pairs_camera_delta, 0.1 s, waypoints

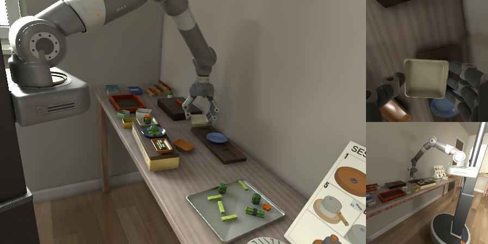R 79 -27 1284, -5 89 45, 99 -2 13, 77, tips 0 -53 176, 30 47 178, 0 47 178, -30 47 178. Base. Camera 580, 9 -91 -40

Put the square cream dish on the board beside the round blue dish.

position x=+12 y=+0 z=+3 rotation rx=+0.7 ry=-4.3 rz=-2.2 grip=-14 thumb thumb_x=+0 thumb_y=+10 thumb_z=-1 index index_x=+0 index_y=-6 index_z=-1 middle middle_x=+0 middle_y=-6 middle_z=-1 ring ring_x=+0 ring_y=-5 ring_z=-1 | base forward=+0 left=+0 turn_left=-0.1
